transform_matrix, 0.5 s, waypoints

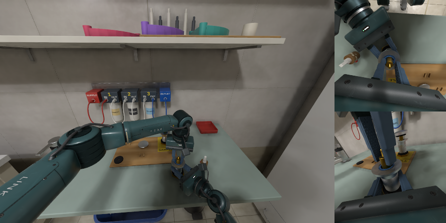R 476 -99 41, 84 51 -17, 52 -86 -1, 40. L 474 -100 99, 2 3 -100, 23 97 3, 27. Base. Camera 120 -10 521, 89 -10 -45, -11 -99 0
right matrix: 0.151 0.518 0.842 0.476 0.085 -0.855 0.511 -0.099 0.985 -0.006 -0.173 0.041; gripper: 0.040
left matrix: -0.972 0.234 0.024 0.474 0.234 0.972 0.027 -0.100 -0.017 0.032 -0.999 0.099; gripper: 0.027
base: 0.000 0.000 0.000

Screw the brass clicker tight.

right matrix: 0.162 0.517 0.841 0.476 0.087 -0.856 0.510 -0.100 0.983 -0.010 -0.183 0.040; gripper: 0.030
left matrix: -0.580 -0.814 0.020 0.474 -0.814 0.580 0.028 -0.100 -0.035 0.000 -0.999 0.099
